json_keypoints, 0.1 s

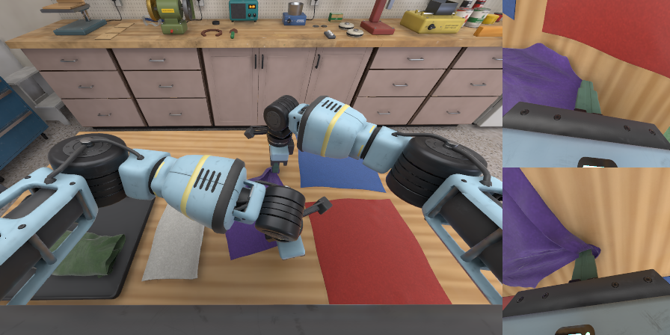R 589 -80 875, -1 -1 -100, 100 -1 -1, 0. L 359 -95 876, 19 -23 -95, -97 -17 -15, 0. Base. Head 0 49. Camera 169 0 1357, 66 0 -75, 0 -100 0
{"right": {"points": [589.9, -78.0, 995.0, 578.5, -79.5, 875.1, 598.5, -79.6, 874.9]}, "left": {"points": [336.0, -67.5, 990.9, 349.0, -96.9, 874.9, 368.4, -93.6, 878.0]}, "base": [0.0, 0.0, 0.000], "head": [-0.001, 0.849]}

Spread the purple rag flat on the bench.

{"right": {"points": [590.9, -78.4, 993.8, 580.2, -79.9, 873.9, 600.2, -80.1, 873.8]}, "left": {"points": [327.2, -67.7, 987.2, 338.3, -96.8, 870.9, 358.2, -93.6, 873.7]}, "base": [0.0, 0.2, 0.000]}
